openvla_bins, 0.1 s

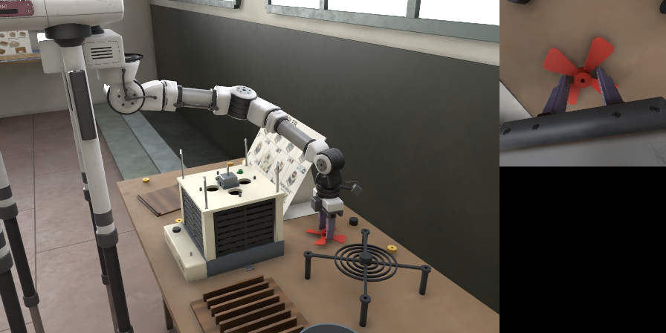R 230 191 1318, 2 92 39, 27 37 -89, 43. Base. Camera 725, -2 -92 -40

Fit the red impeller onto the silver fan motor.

128 128 128 128 128 128 33 128 128 128
